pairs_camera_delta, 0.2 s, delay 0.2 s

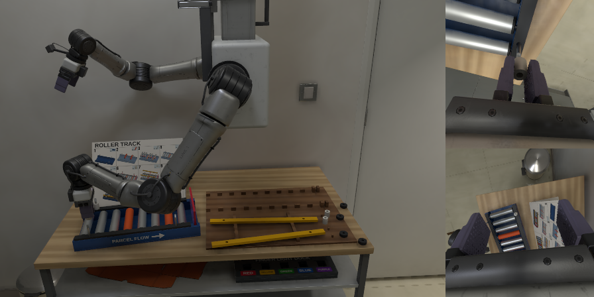R -583 -238 1349, -48 82 31, -3 -37 93, 94. L -467 221 1255, 3 93 38, 23 36 -90, 18. Base. Camera 810, -3 -93 -37

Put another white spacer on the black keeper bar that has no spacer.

R: position x=+0 y=+0 z=+0 rotation rx=+0.0 ry=+0.0 rz=-0.1 | L: position x=-9 y=+2 z=-1 rotation rx=-0.1 ry=-0.1 rz=+0.2 grip=-2 | base forward=+0 left=+0 turn_left=+0.0
